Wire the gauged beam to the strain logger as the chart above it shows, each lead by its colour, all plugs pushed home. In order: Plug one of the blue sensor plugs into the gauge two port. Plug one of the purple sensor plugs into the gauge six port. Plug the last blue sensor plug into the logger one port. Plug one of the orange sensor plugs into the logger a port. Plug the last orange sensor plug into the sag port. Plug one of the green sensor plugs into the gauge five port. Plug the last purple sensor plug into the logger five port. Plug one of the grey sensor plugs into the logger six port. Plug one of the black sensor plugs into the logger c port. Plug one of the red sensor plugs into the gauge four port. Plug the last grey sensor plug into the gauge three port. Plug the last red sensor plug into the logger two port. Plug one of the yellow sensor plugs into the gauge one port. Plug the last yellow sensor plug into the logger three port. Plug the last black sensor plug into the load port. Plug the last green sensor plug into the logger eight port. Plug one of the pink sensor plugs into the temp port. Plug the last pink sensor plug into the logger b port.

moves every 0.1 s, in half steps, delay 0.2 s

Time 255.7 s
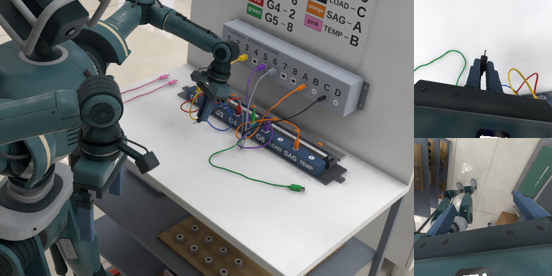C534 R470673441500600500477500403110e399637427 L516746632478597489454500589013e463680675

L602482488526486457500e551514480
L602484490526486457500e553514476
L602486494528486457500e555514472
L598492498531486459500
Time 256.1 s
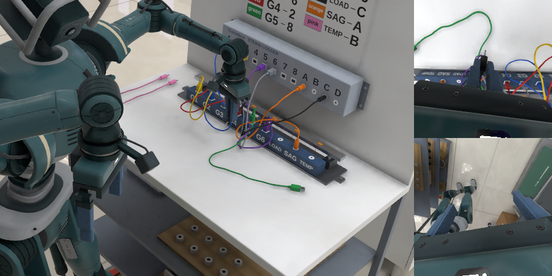C534 R470673441500600500477500403110e399637427 L538742629509599506445500584013e473684672

L594496505532486459500
L589504515534484459500
L581510525535484461500
L567524536531488467500
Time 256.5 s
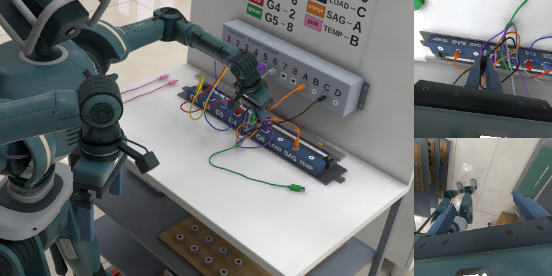C534 R470673441500600500477500403110e399637427 L559740628536589529437500577013e484688665

L552536542525492475500
L531544535516496487500
L515544521506498496500
L504530510
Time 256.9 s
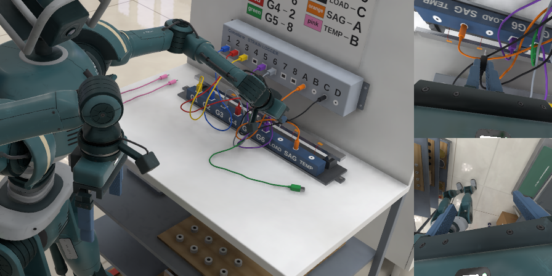C534 R470673441500600500477500403110e399637427 L574744635552569551430501571013e491694659

L500512506e502496500
hold
hold
L500502500
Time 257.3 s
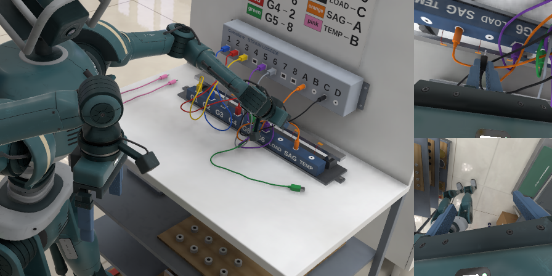C534 R470673441500600500477500403110e399638427 L576750637553566553429500571013e492695658

hold
hold
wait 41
L498516500500500504500
L496532500498500508500
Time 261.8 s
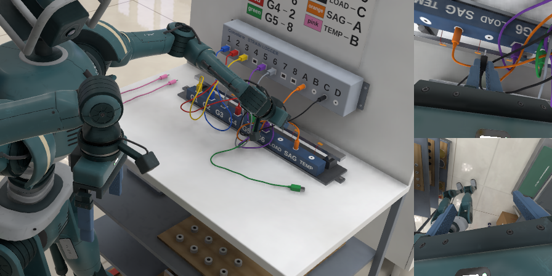C534 R470673441500600500477500403110e399638427 L576750638553567553429500571013e492695658

L496532500
L498522500
L498516500
L500514502
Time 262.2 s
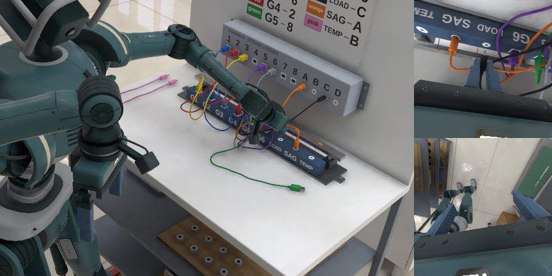C534 R470673441500600500477500403110e399638427 L575754638550569552429498571013e493696657

L500514502
L498512502
hold
L498508500
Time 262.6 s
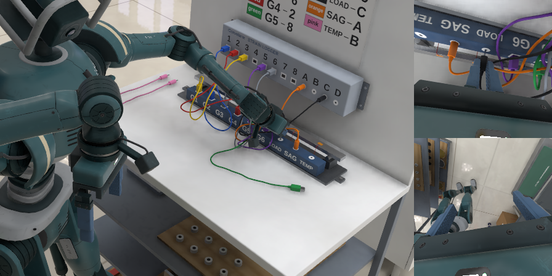C534 R470673441500600500477500403110e399638427 L576757638551568552429498571013e493697657

L498508500
hold
hold
L498510500
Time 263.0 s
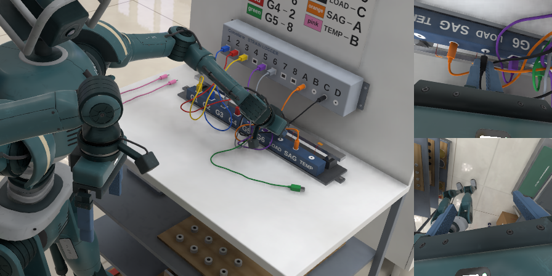C534 R470673441500600500477500403110e399638427 L576757638551568553429498571013e493698657

L498516500
L498518500
L498522500
L498524500
L498524500
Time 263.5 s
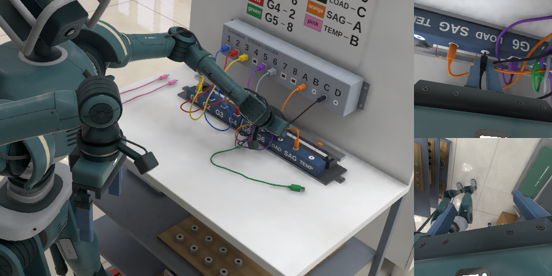C534 R469673441500600500477500403110e399638427 L575758638551568553429498571013e493698656

L498528500
L498530500
L498530500
hold
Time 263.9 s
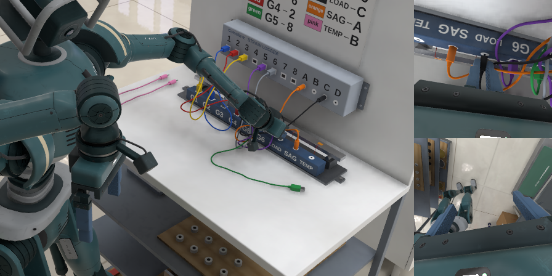C534 R469673441500600500477500403110e399638427 L575759638552567554429498570013e493699656

hold
L498512500496500504512
L498504500
L500500502
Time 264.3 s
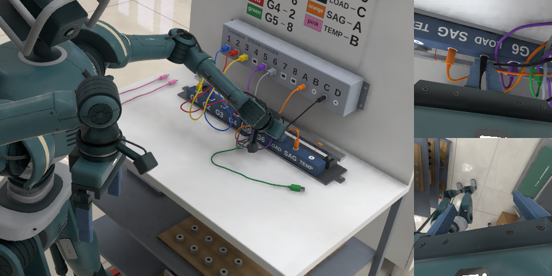C534 R469673441500600500477500403110e399638427 L575760638552567554429498570013e493699656

hold
L496504502498500502500
hold
hold
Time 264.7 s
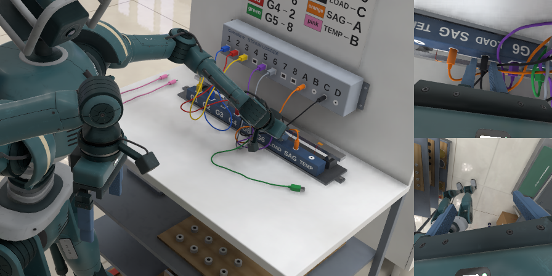C534 R470673441500600500477500403110e399638427 L576760637551568553429498571024e493699656

hold
L488490492
L477476481
L465456467
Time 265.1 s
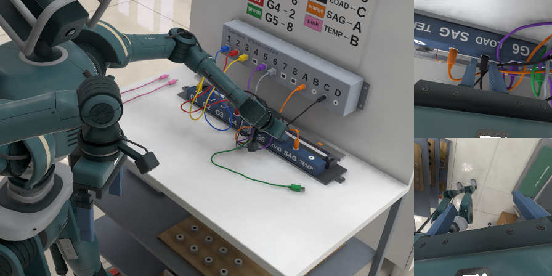C534 R470673441500600500477500403110e399638427 L575760637551568552430498571024e493699656

L458446458498504500500
L464454445496522504500e487472519
L476474439494542508500e481476521
L497492428494554510500e488486512
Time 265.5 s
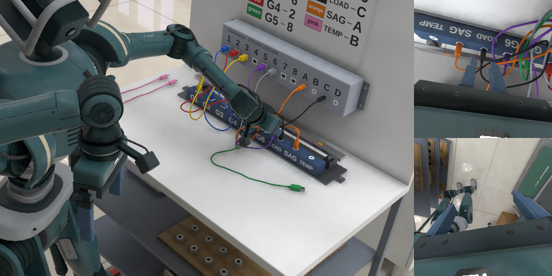C534 R470673441500600500477500403110e399638427 L568751630552569550432498573025e492696658

L517504421494556510525
L531512417494554512500
L537518417494552512500
L541526418496552512500
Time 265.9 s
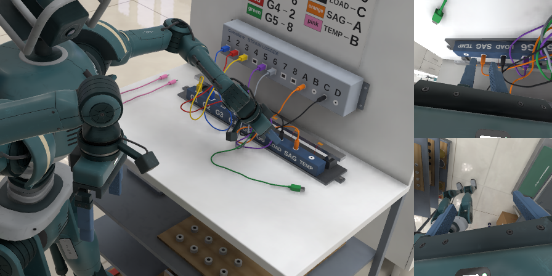C534 R470673441500600500477500403110e399638427 L568749614561575525464498593031e490693660

L541532424498550512500
L538540435498548512500
L530546449498544510500
L521546471500532506500
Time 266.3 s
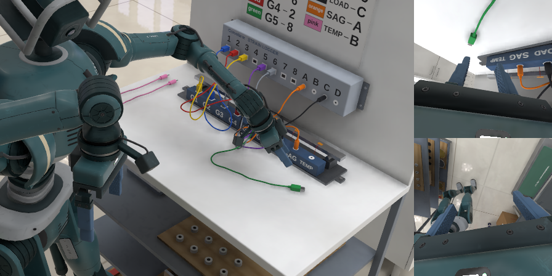C534 R470673441500600500477500403110e399638427 L577755598558581501500499600050e495695655

L512542490500518504500
L504526498
hold
hold
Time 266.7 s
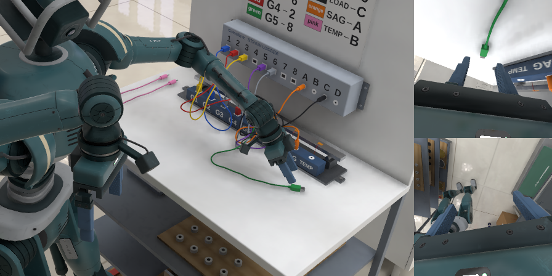C534 R470673441500600500477500403110e399638427 L581764592553584489521500598050e499698650

L510516500500496500476
L518530499500494500500
L514534497e511510482
L506528498
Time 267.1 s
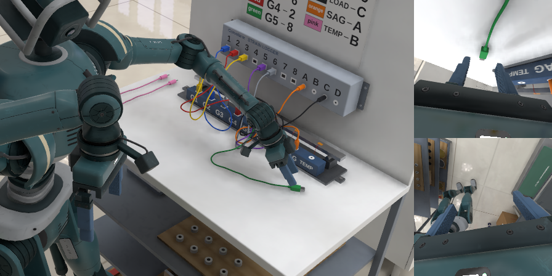C534 R470673441500600500477500403110e399638427 L582767592553584490519500598044e500699649

L500522500
L498520500
L500514500
L500510500
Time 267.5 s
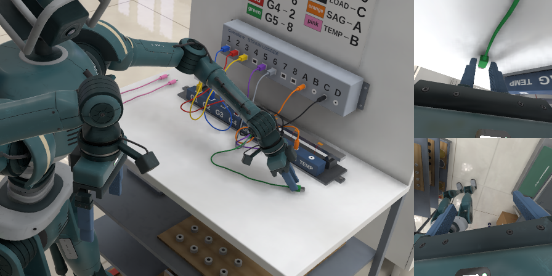C534 R470673441500600500477500403110e399637427 L583772592553584490518500598026e501702646

hold
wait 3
L500500500
L500500500500500500474
hold
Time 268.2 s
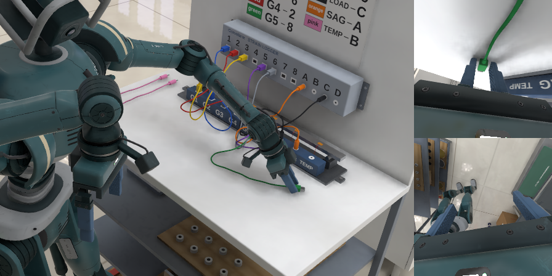C534 R470673441500600500477500403110e399637427 L583774592554584490518500598026e501702646

hold
L500500500
L500496500
L500480500
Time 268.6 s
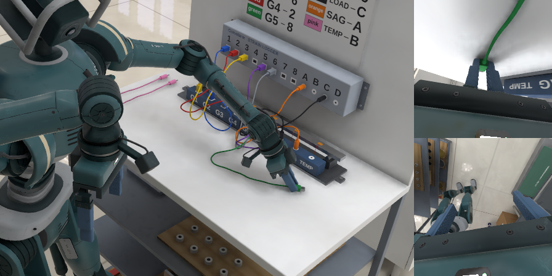C534 R470673441500600500477500403110e399637427 L583774592554584490518500598015e501702646

L502456500
L504430504
L508408510500496500500
L513396520500488500500e501456514
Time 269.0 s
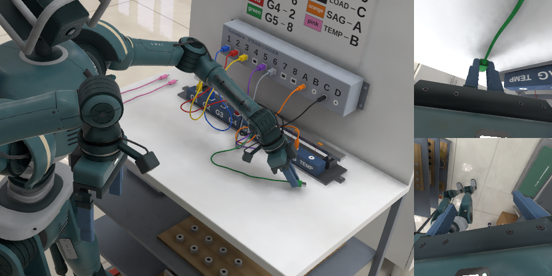C534 R470673441500600500477500403110e399637427 L583768592554584490518500598015e501701647

L515392529500478500500
L508396546500470500500
L498402560500466500500
L489410574500464500500
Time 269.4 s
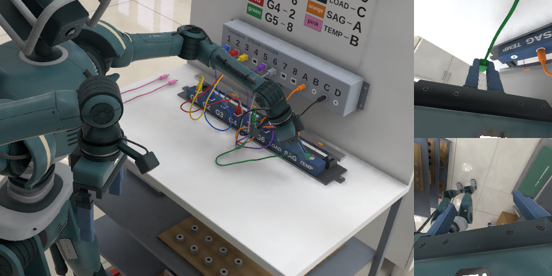C534 R470673441500600500477500403110e399638427 L586746597555584496507500600015e501693650

L481418583500462502500
L477428589500462502500
L475434593500460500500
L474440597500460500500e471474529
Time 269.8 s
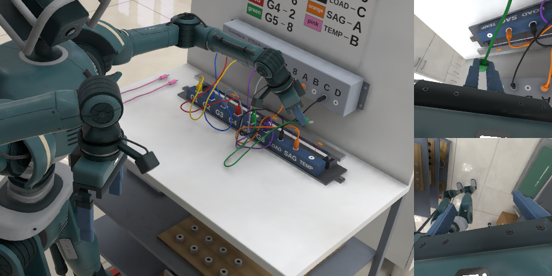C534 R470673441500600500477500403110e399638427 L583727613553584511480500598015e497686655

L472444601500460500500
L472452605500460500500
L474462607500460500500
L482476605500462500500
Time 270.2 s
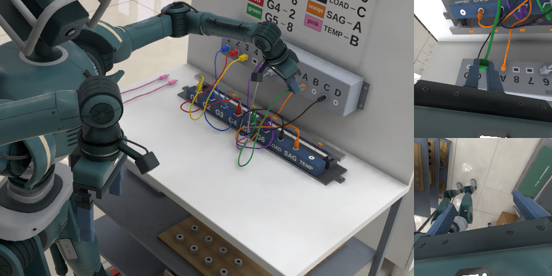C534 R470673441500600500477500403110e399638427 L577714634548584526453500588015e490681661

L489490594500466500500
L501508572500476500500
L508518548500486500500
L507516524
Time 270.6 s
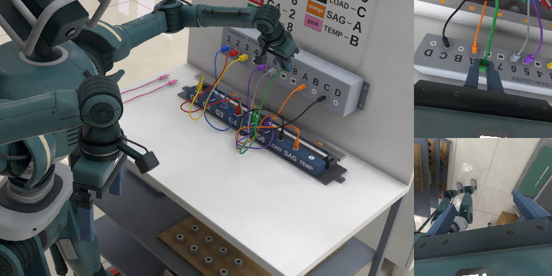C534 R470673441500600500477500403110e399638427 L574710654540584537432500573015e485680665

hold
hold
hold
hold
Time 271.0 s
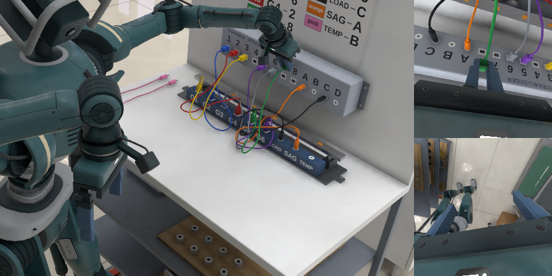C534 R470673441500600500477500403110e399638427 L575713659538584538429500570015e485681665

hold
L502514500502500500500
L502530500
L502542500502500502500
L502546500
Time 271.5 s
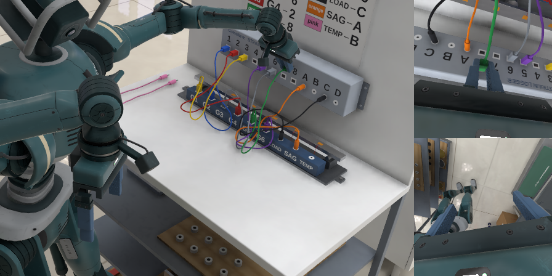C534 R470673441500600500477500403110e399638427 L575715659538584539429500570015e485681665

L502546500
L502542500502500500500e498500502
L502530502
L502518502
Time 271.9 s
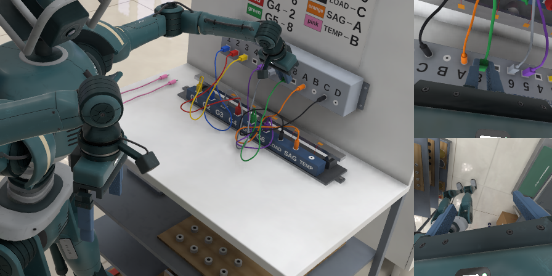C534 R470673441500600500477500403110e399638427 L576724659538584540429498570015e485683665

L504510504
L508504508
L510500510
L508500508
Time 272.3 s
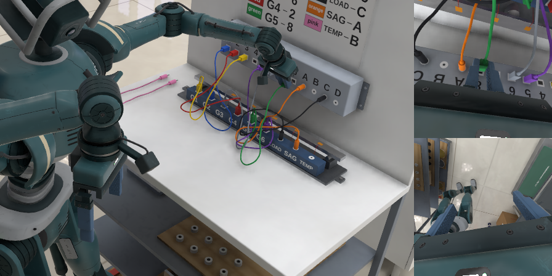C534 R470673441500600500477500403110e399638427 L577728660538583541429498570015e485683665

L506498508
L506498506
L504500504
hold
